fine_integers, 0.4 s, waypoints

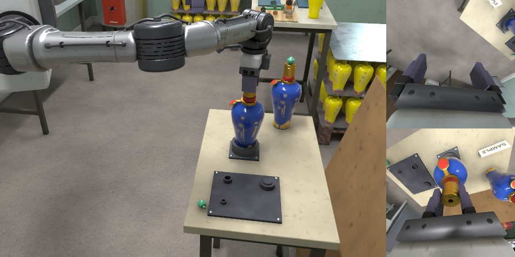R 645 -245 236, 0 0 -100, 52 86 0, 35. L 558 89 379, 0 0 -100, 0 -100 0, 94. Camera 258 -1183 724, 19 82 -54, 97 -23 0
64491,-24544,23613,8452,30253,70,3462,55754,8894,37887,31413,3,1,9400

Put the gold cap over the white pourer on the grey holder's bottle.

64489,-24542,23761,8455,30258,67,4962,55753,8876,37891,31414,-1,1,9400
